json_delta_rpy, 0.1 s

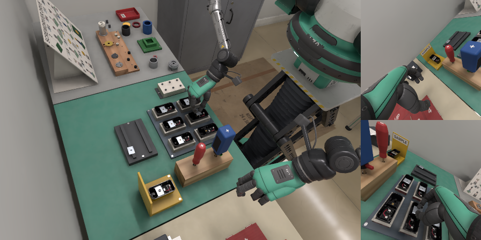R 374 -124 859, 2 19 -98, 100 -8 0, 0, tips 15 37 124, 17 56 125, 7 45 62, -10 43 56, -22 42 51. L 439 247 998, -1 -3 -100, -97 26 0, 54, tips 15 -12 124, 23 -81 125, 6 -81 126, -10 -40 66, -21 -40 59. Base. Camera 775 337 1584, -35 -49 -80, -89 45 11

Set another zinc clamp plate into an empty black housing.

{"right": {"position": {"x": 0.6, "y": 0.0, "z": -4.2}, "rotation": {"roll": -0.5, "pitch": 0.1, "yaw": -1.0}}}
